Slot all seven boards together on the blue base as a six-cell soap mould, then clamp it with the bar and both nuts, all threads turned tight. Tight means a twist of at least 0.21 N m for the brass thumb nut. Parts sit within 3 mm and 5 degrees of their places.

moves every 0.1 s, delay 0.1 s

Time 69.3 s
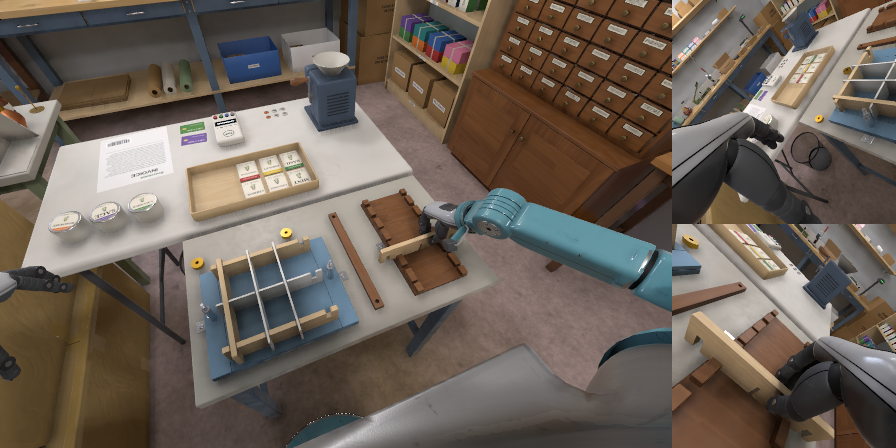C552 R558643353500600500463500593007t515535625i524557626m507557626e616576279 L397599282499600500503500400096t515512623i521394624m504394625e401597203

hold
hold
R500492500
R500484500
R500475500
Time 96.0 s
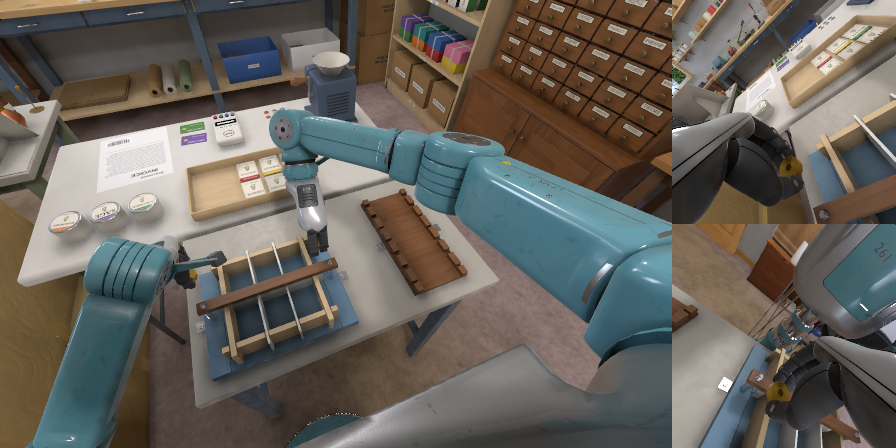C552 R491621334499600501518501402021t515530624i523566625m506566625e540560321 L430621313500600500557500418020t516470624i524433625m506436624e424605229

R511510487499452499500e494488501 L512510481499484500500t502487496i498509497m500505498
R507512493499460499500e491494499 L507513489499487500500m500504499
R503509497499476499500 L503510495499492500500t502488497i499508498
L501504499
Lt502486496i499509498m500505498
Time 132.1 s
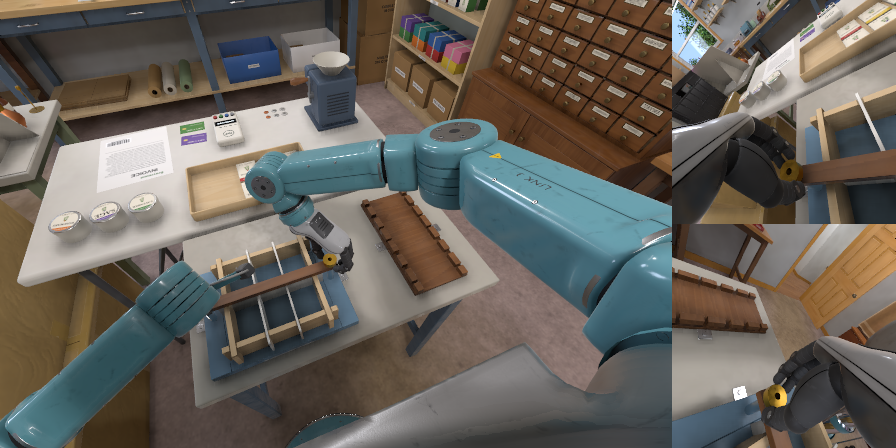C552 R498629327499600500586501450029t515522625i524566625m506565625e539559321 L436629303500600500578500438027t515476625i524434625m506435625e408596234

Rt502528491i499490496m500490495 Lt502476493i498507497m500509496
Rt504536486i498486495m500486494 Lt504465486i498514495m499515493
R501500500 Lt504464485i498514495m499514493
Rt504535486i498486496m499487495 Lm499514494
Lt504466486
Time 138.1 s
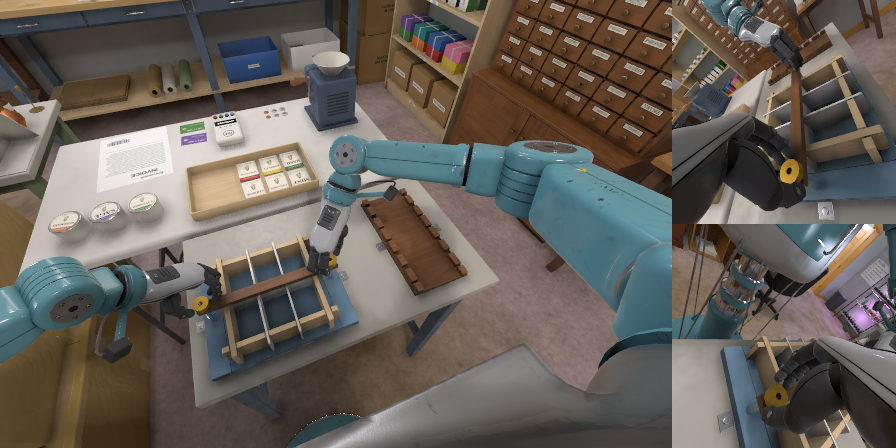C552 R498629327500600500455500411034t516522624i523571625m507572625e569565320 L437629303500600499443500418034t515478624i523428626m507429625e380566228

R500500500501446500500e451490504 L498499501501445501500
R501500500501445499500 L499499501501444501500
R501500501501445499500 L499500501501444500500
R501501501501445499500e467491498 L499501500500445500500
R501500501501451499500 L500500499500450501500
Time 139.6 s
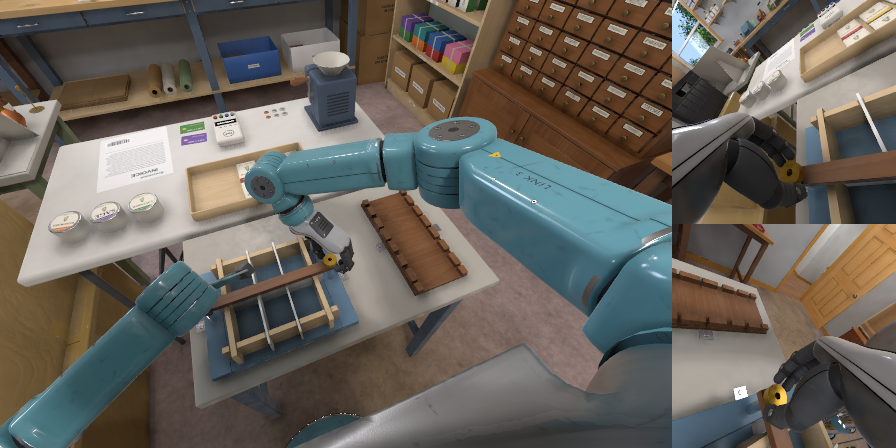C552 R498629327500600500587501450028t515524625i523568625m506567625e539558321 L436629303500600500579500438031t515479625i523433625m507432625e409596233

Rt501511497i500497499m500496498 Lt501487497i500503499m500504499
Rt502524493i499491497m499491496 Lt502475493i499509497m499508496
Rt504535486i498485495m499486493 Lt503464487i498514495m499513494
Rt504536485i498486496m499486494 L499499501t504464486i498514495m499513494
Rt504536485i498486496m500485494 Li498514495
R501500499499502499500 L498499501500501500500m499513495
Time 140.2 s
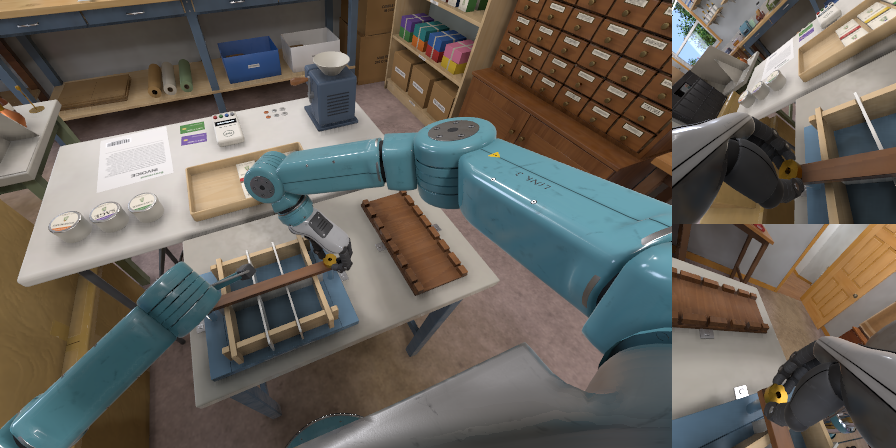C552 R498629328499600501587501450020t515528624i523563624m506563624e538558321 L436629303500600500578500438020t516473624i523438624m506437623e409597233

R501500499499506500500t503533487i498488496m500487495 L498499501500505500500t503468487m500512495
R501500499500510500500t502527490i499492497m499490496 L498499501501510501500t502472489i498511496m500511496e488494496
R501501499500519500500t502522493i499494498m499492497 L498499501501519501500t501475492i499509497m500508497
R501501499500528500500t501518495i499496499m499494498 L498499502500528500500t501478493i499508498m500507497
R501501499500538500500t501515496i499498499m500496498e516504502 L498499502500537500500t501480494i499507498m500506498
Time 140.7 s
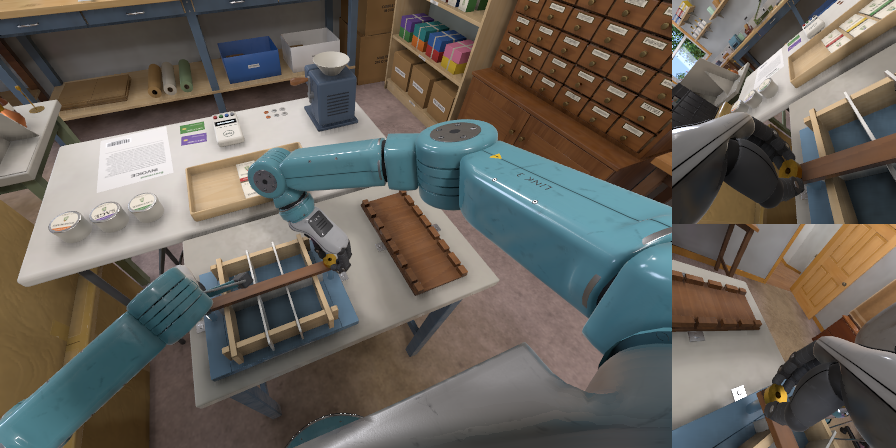C552 R498629328499600500577501437021t515527624i524563624m506563624e539559321 L436629303500600500567500426020t516473624i523438624m506437624e405595231

R501501499500546500500t501513497 L499499502501545500500t500482494i499506498m500505498
R500501499499550500500i499498500m500496499 L499499502501549500500t500483496i499505499m500504499
R500501499499552500500t502516495i499497499m500495498 L499499501500550500500t500484496i500504499e467466490
R500501499499552500500t503522493i499494498m500492497e544505500 L500500501500551499500t500482495i499506498m500505498
R500501499499552500500 L500500501500551499500
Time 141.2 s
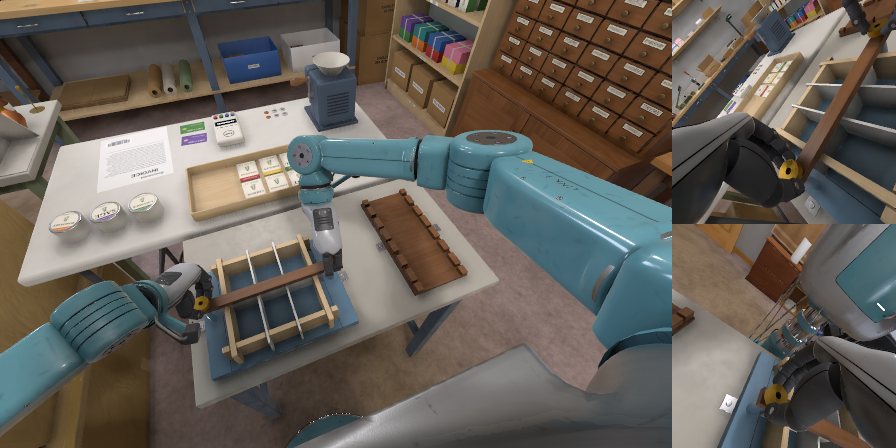C552 R498629328500600501507501400022t514527624i523564625m506564624e553563322 L437629303499600499493499400021t516473624i523437625m506437624e388581223

R500501499500550500500t504525492i499491498m499489496 L500499501501549499500t500483495i499505498e484466515
R500500499500548501500t504527491i499490498m499488496 L500500501501546499500t500482494i499506498e489465523
R500500500499546501500 L499500501500544499500t501478493i499508497m500507497
R500501500499546501500t504525492i499491497m500489496 L499499502500544499500t501476492i499509497m500508497
R500501500500547500500t503520494i499493498m500491497 L500499502500545499500t501474491i499511497m499510496
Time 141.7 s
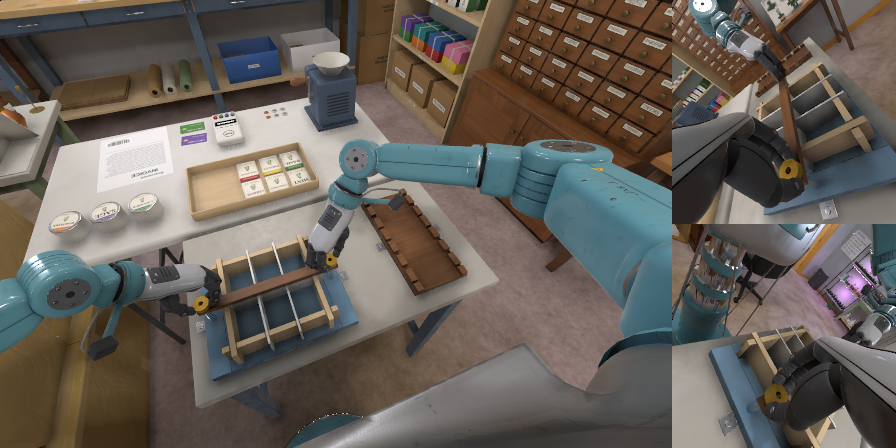C552 R498629328501600501432501427021t514528624i524563625m506564625e576564319 L437630303499600500424499435021t516473624i523437624m506436624e381565231

R500501499500546500500t503516495i499495498m500493497 L500499501501545499500t500473490i498512496
R500501499500545501500t502512497i499497499m500495498e525511484 L501499501501545500500t500475491
R500501499500546501500t502511497i499498499e519530476 L501499501500546500500t500477492i498511497
R500501500500549501500t502512497i499497499m500494498e511539472 L501499501500547500500t499479493i499510497m500509497
R500501500500551501500t503515496i499495498m500492497 L501499501500548500500t499480493m500508497
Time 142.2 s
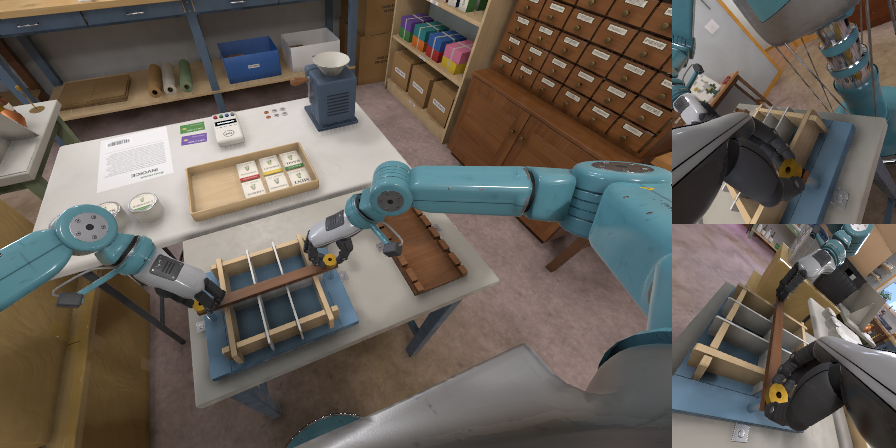C552 R498629328501600500400501510022t514528624i524564625m506565625e590569311 L437629303500600500402500520020t517472624i523437625m505436624e389566247

R500501500500551501500t504518495i498493498m500490497 L501499501500549500500t498482494i499509497m500507497
R500501501500546501500t504521494i498492498m499489496 L501499501500545500500t498483495i499508498e529491531
R501500501501538500500t503522493i498491498 L501499500500537501500t498484495m500506497
R500500500501524500500t502521493 L501499500500523501500
R500500500500511500500t502520494 L501499500500510500500t498485496i499507498m500506498
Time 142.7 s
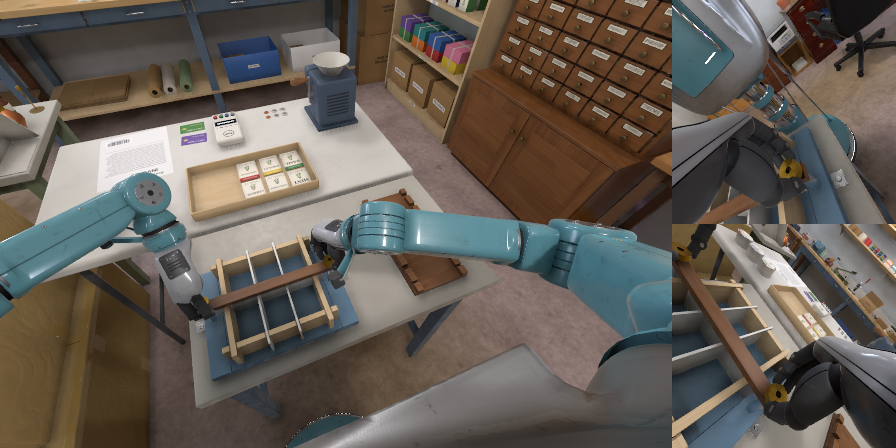C552 R498629328500600499436501577021t516528624i523564625m506564625e586585302 L436629303501600500442500581021t516472624i524436625m506436624e403563263

R500500500500503500500t501519495i499492498m500491497 Lt499484495
Rt501518495i499493498 Lt499482494i499508497m500507497
Rt501515495i499494498m501493497 Lt499484495m500507497
R500501500500499500500t501507498i500497499m500497499 Lt499493498i499503499m500503499
R500501500500498500500t501500500i499500500m499500500 L501499500500498500500t500501500i500499500m500499500
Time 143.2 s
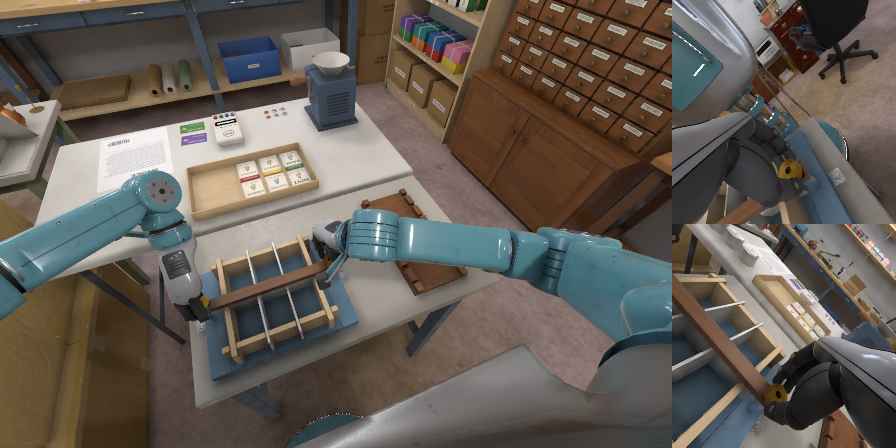C552 R498629328500600500449500586021t516528624i523564625m506564625e584587301 L437629303500600500454500589021t515472624i524437625m506436624e405563264

R501500500500493500500t500499500i500501500m499501500 L501499501500493500500t500501500
R500500500500486500500t500499500i500502500m500502500 L500499501500486500500t500501500i500498500m500498500
R500501500500476500500t500498500i500502500m500502500 L500500500500477500500t500502500i500498500m500498500
R500501500500468500500t500497500i500504500m500504500 L500500500500468500500t500504500i500497500m500496500
R500500500500461500500t499495500i500504500m501505500 L500500500500461500500i500496500m500497500e475503476
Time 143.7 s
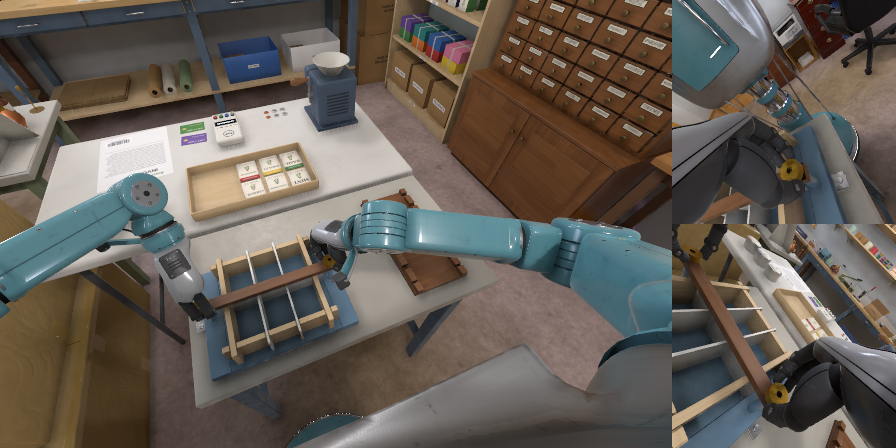C552 R498629328500600500432500573026t516525625i523566625m505566625e587583303 L437629303500600500437500577026t516475624i524433625m506433624e401564261

R500500499499455500500t499497500i500504500 L500500500500457500500
R500499500499453500500t499499500 L500500500500455499500m500499500
R500499500500454501500e493477519 L500501501500454499500i500499500
R500499500500453501500 L499501501500454500500i500499500m500499500
R499499500499451500500 L499500500500453500500e478496466
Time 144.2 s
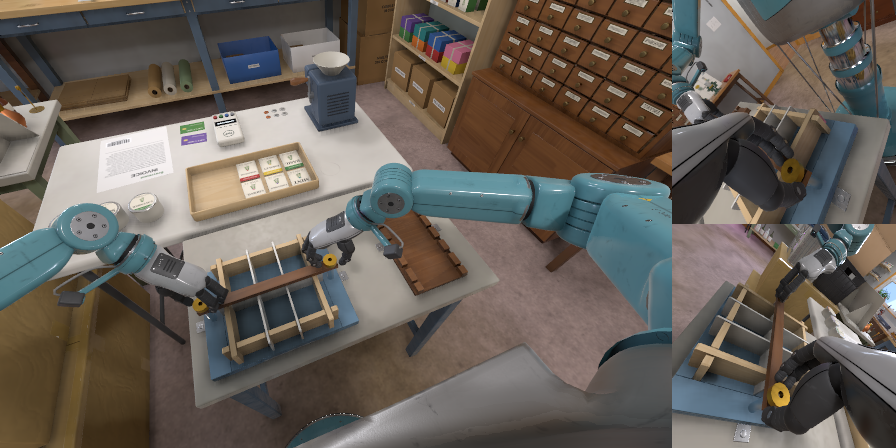C552 R498629327501600501400501494034t515522625i523571625m506571625e590570311 L437629303500600500400500501033t515478624i524429625m506430625e388566245

R499499500499451500500 L499500500501453499500
R499499499499452500500 L500500500501454499500e487499471
R500499499499453500500 L501500499501455500500e497515471
R500499499500453500500 L501500500501455500500e506530471
R500500499500452500500 L499501500500453500500
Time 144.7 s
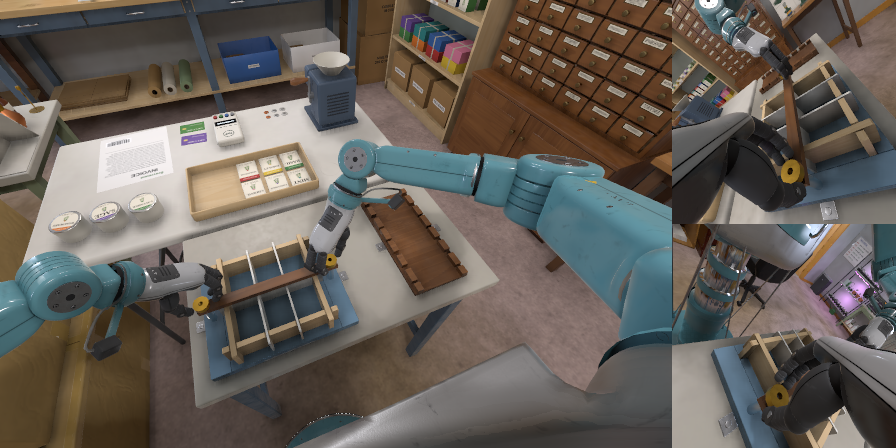C552 R498629327500600500442500419034t515522625i523571625m506571625e573569318 L437629303500600500433500425034t515478624i524429625m506429625e381567229

R500500500500451499500e453492508 L498501501500452500500
R501500500501450499500 L499500501501451500500
R501500500501449499500 L499500501501450501500
R501500500501449499500e461490500 L499500500500450501500
R501500500501449499500 L499500500500450501500
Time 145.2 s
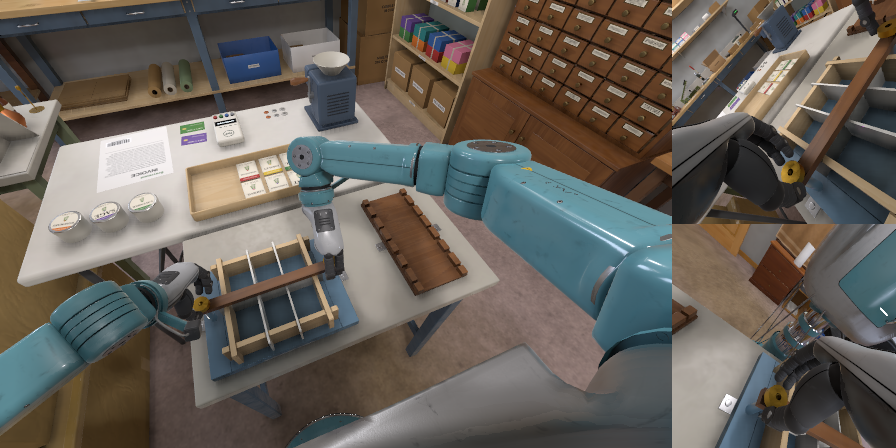C552 R498629327499600500529500404035t515522625i523571625m506571625e551565321 L436629304501600500516500401034t515478624i524429625m506429625e389583224

R501499501501451499500e474484501 L500500500500452501500
R500500501500459499500 L500501499499459501500t500499500
R500500501500469499500 L500501499499469501500
R500500500500483499500 L501501499499483501500
hold
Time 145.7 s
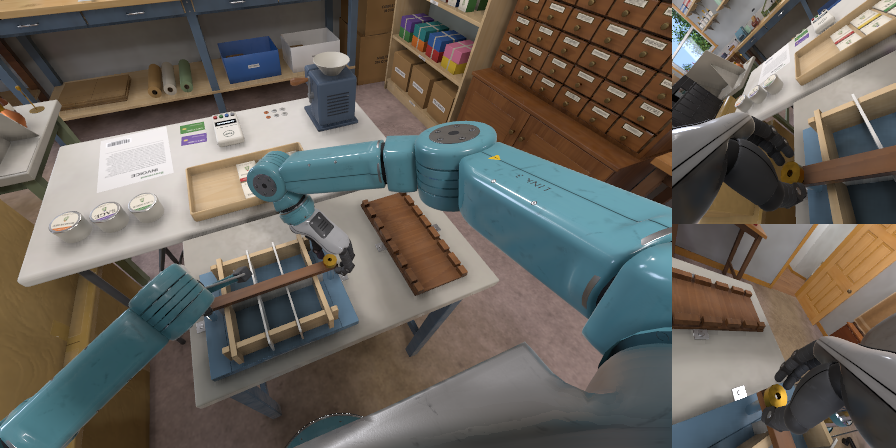C552 R498629327500600500586500448035t515522625i523571625m506571625e539559321 L436629304501600501577500437034t515478624i524429625m506429625e407596232

hold
Rt500502500 Lm500499500
Rt500506500i500495500m500494500 Lt500494500i500505500m500505500
Rt500506500i500490500m500490500 Lt500490500i500510500m500510500
Rt500505499i501500500m500499500 Lt500492498i499503499m500502499
Rt501516496i500498499m500498498 L499500500t502480494i499505498m500505497
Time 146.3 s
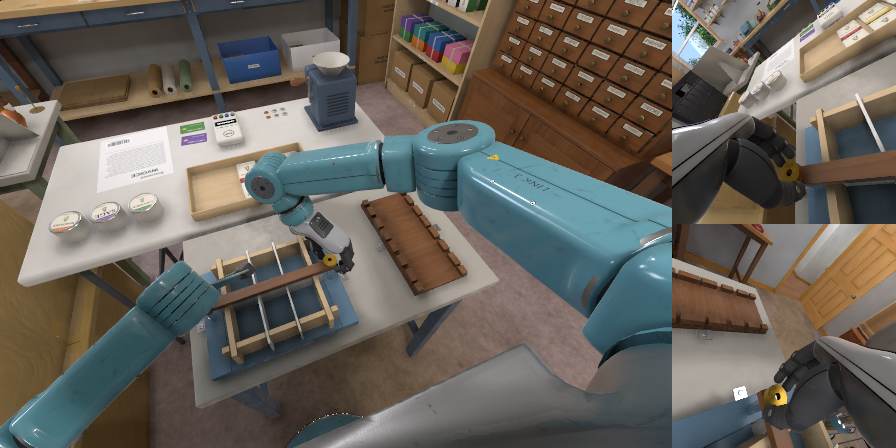C552 R498629327500600500586500450027t515524625i523567625m506566625e538559321 L436629304500600500578500438027t515476625i524433625m506434625e409596233

Rt503528490i499493497m500493496 Lt503469488i498510496m500509495
R501500499500500500500t504536485i498486495m499488494 Lt504467486i498511496m500511495
Ri498489496 Lt504466486i498514496m499513496
Rt504536485i498486495m500488495
Rm500489496 Li499515496
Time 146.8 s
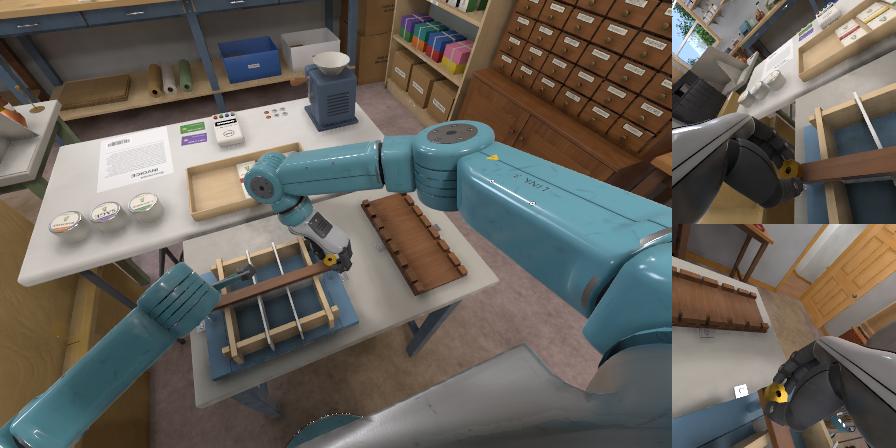C552 R498629328499600500586501450020t515528624i523564624m505563623e538559320 L437629303500600500578500438021t515472623i523436624m506437623e409597233

R503500499500502500500 L498499501500501501500t504466485
R503500499500506500500i498486496 L498500501500505501500i498514495
R503500499500510499500 L498500502500510500500
R502500499500518499500 L498500502500518500500
R502500499500528499500e509502502 L498500502501528500500
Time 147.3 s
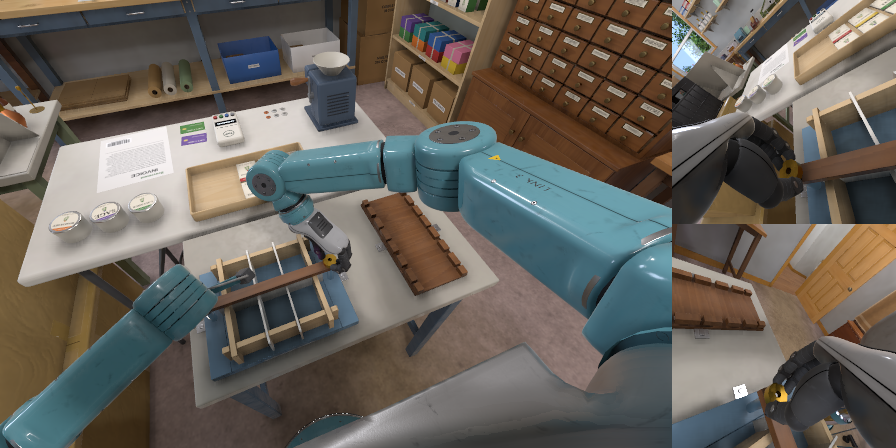C552 R498629328499600500582501443020t514528624i524564624m506562623e539560321 L437629303500600500573500432020t515472624i523436625m505438624e407596232

R502500498499538500500 L498500501501530500500
R501500498499545500500 L498500501500525500500
R501500498499544500500 L499500502500524500500e478483491
R501500498500539500500 L499500502500529500500
R500500498499527500500 L499500502501533500500
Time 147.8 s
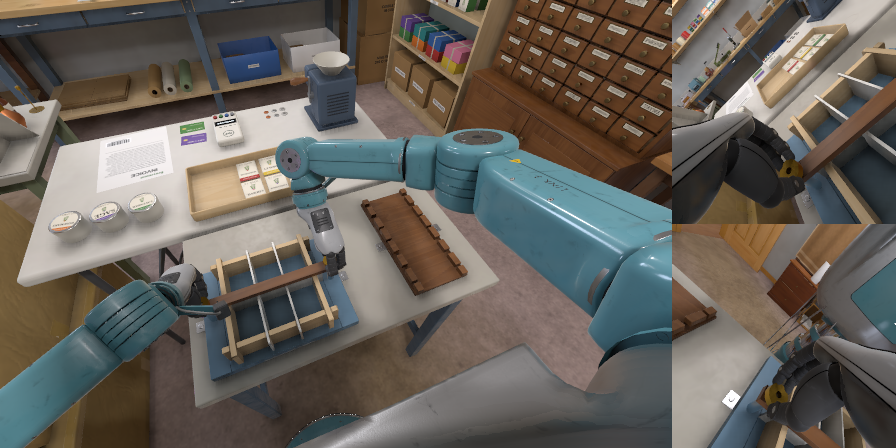C552 R498629328500600501529501404019t511529624i524563624m506563623e547562321 L436629303500600500534500406020t517472624i523436625m505438623e395589226

R500500498499512500500t511536484m500488494 L499500502501533500500t500466485m501509495
L499499502501525499500
Rt513535485 L500499502
L500499502500503500500t496466486
Rt514536484
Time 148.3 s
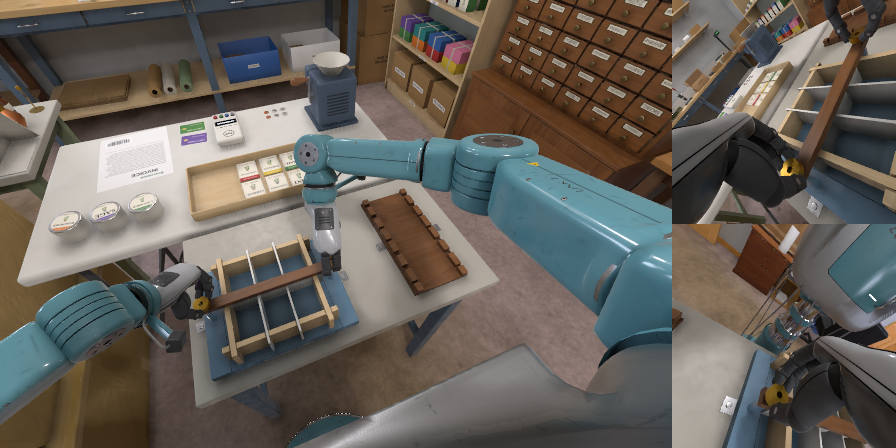C552 R498629328500600501506501400019t509529623i524562624m507564623e553563322 L436629303500600500490500401019t520472624i523436625m505439623e387581222

hold
R500499498500505500500 L500499502501505500500
R500500498500512500500e511498501 L501499502501512500500t494467486i498516494
R500500498499517500500t514536484m499487495 L501499502501518500500
R500500498499520500500 L501499502501521500500
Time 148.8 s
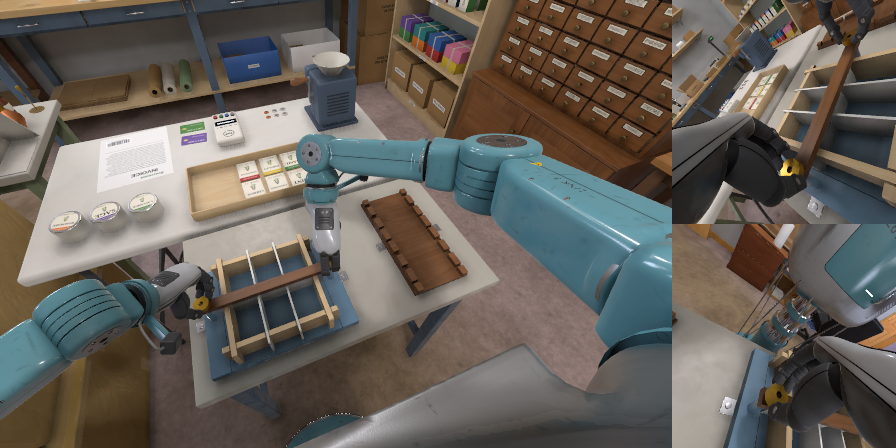C552 R498629328500600501502501400019t510529624i524562624m507563623e555563322 L436629303500600500485500401019t520471624i523435625m505439623e386579222

R500500498500520500500 L501499502500520500500
R500500498500518500500t515536483i497487495 L501499502500517500500t493467485m501509496
R500500498499512500500 L501499501501512500500
R500500498499506500500t517536484
Lt492467485i499516494
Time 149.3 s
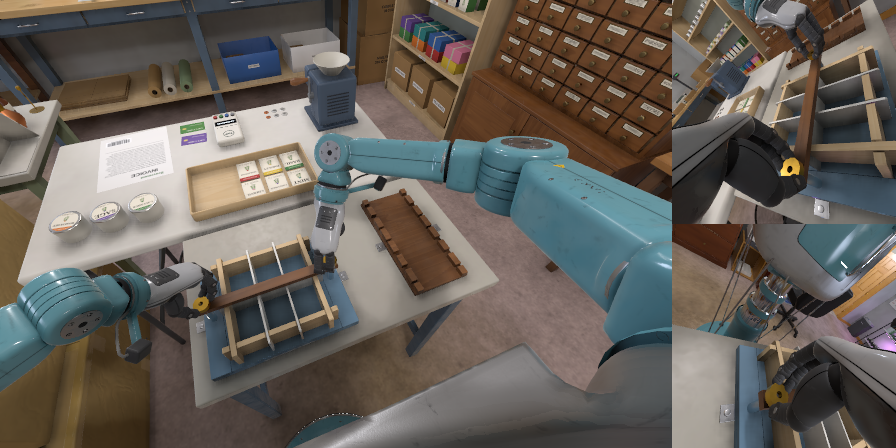C552 R498629328500600500470501405019t510529623i524562624m506564624e562564321 L436630303500600500454500411019t520471624i523435625m505439623e383574223

hold
Rt518535484i498488495
R500500498500505500500 L502499501500506500500t491467486
R500500498500512500500 L502499501500513499500
R500500498500517500500 L502499501501517499500
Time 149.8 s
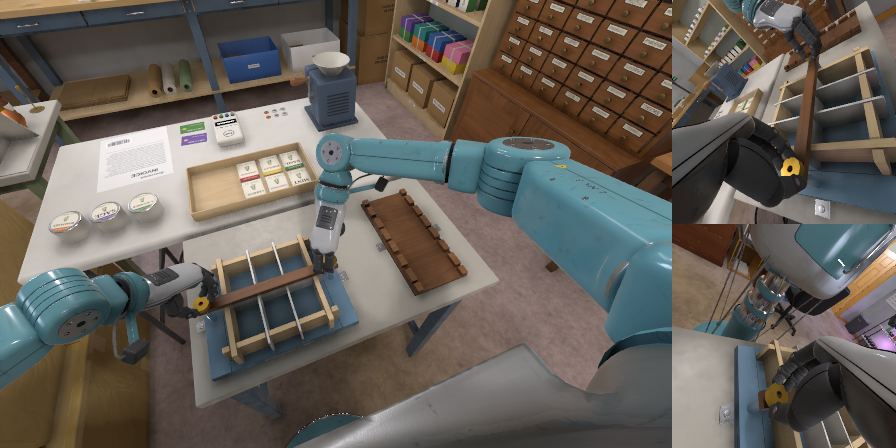C552 R498629328500600500467501406019t510529624i524563624m506564624e563564321 L436630303500600500451500413019t519471624i525436624m506439623e383574224

R500499498500518500500t519536483 L502499501501518500500
R500499498499514500500 L502499501500514500500
Lt490467485
Rt521536483i497487495m499486494
L503499500501502500500
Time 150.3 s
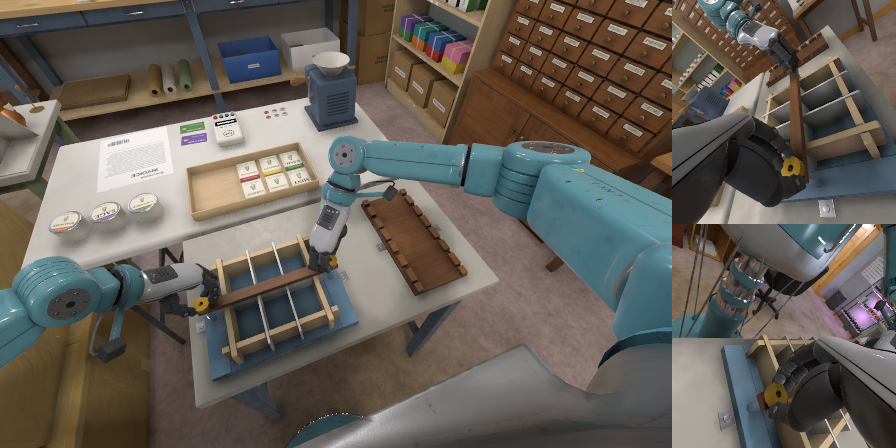C552 R498629328500600500448500415019t510529624i524563624m507564624e568565320 L436630303500600500434500425019t519471624i525435624m506439623e382571226

R501500497500502500500
hold
Rt519535484m499487494 Lt492468487i497515495m500508497
Rt511517495i498494498m499494497 Lt495485495i499507498m500504498
Rt500499500i500501500m501500500 Lt500501500i501500500m501500500
Rm500501500 Li500499500m500499500
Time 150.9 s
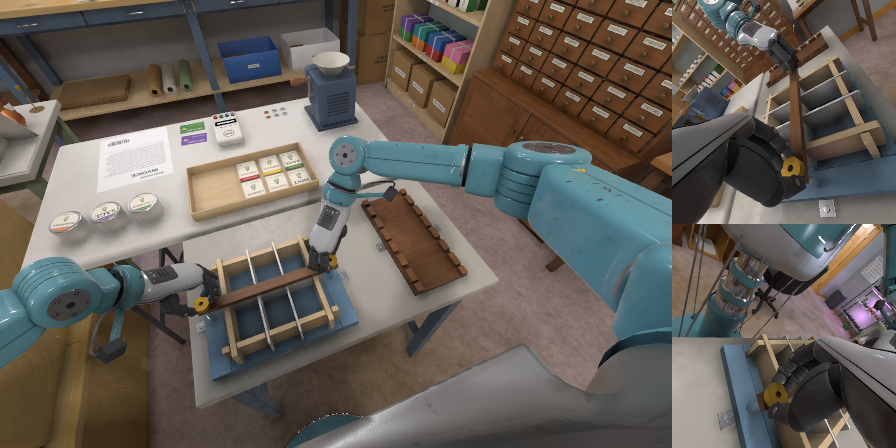C552 R498629328500600501447501415020t510528624i524563624m506564624e569565320 L436630303500600500434500425020t519472624i525435625m505439623e382571226

Rt501499500i500502500m500502500 Lt499501500i500498500m500498500
Rt502500500i500503500m500503500 Lt498500500i500497500m500498500
Rt503498500i500504500m500504500 Lt499501499i500496500m500497500
Rt506491500i500510501m500509501 Lt498509500i500491501m501489501
Rt507485500i500515501m500515501 Lt496516500i499486501m501484502
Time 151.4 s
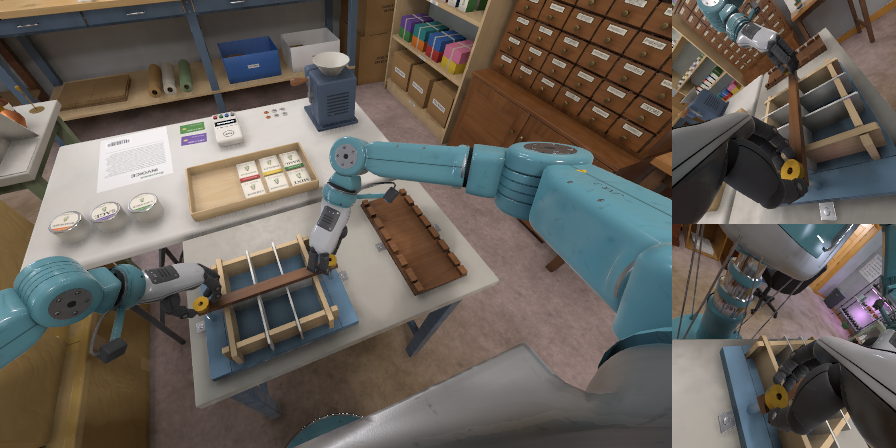C552 R498629327500600500446500416027t508524624i524566624m506567624e569565320 L437629303500600500433500426027t519476624i525432625m506436623e382571226

Rt506482500i500519501m500518501 Lt497518500i499482500m501481501
Rt502486500i499516500m500516500 Lt498513500i499485500m500485501
Rt500493500i499509500m500508500 Li500493500
Ri500502500 Li500498500m500496500
Lm500498500
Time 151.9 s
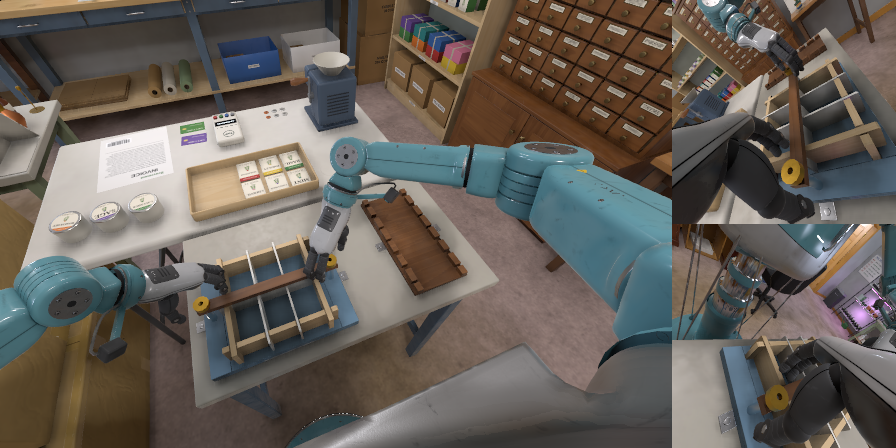C552 R498629327500600500446500416070t515504624i524590625m506589625e569565320 L437629304500600501432501426070t515496624i524411625m506412625e382571226

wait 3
R500496500 L500499500
R500491500 L500497500
R500484500e504490504 L500493500
R500477500e505488504 L500489500
R504472501500504500500e511486503 L499485500
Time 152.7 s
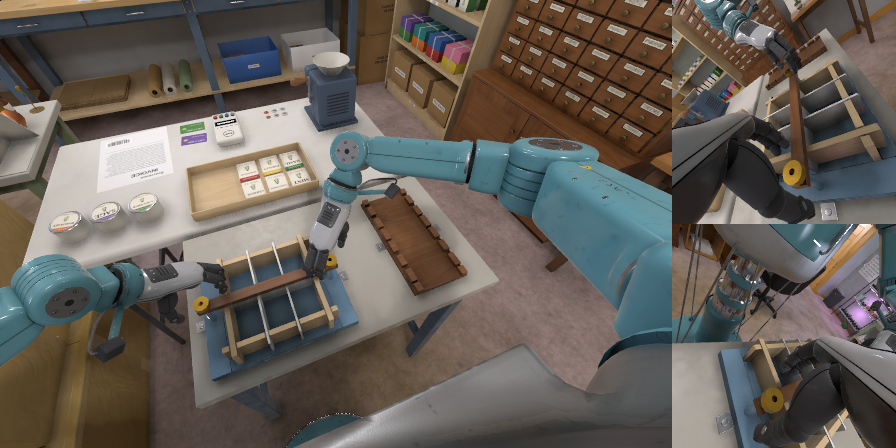C552 R498625327500600500446500416070t515504624i524589625m506589625e570563321 L437628303500600501432501426071t515496624i524411625m506411625e382571226

R509470501500508500500 L500481500
R514475501500512500500 L498478498500499500500
R518482501499516500500 L495476495500497500500
R520487501499517500500 L490477491500494500500
R520489501500517500500 L485480487499492500500e489483483
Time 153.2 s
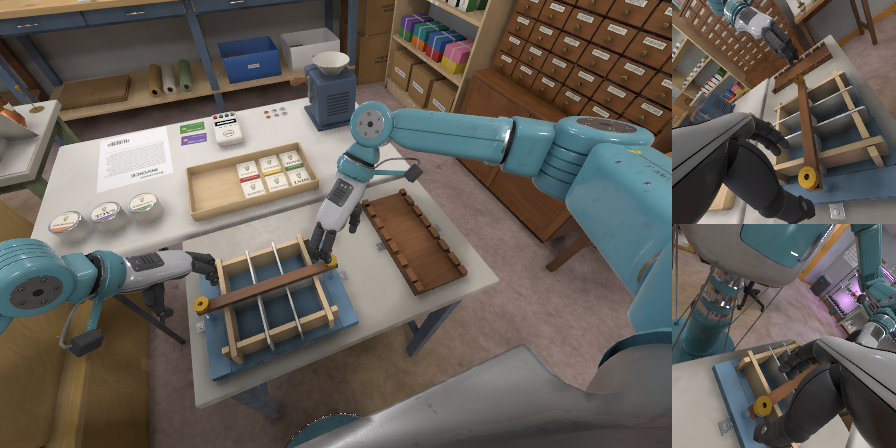C552 R503612328500600500432501426070t515504624i524589625m506589625e581556320 L436617302500600501434501425071t515496624i524411625m506411625e379566225

R520491501500518500500 L481482484499490500500
R521491501500518500500 L479484481500489500500
R521491501500518500500 L478486481500488500500
R520491501500518500500 L478488481500488500500
R518493501499515500500 L481490483500490500500
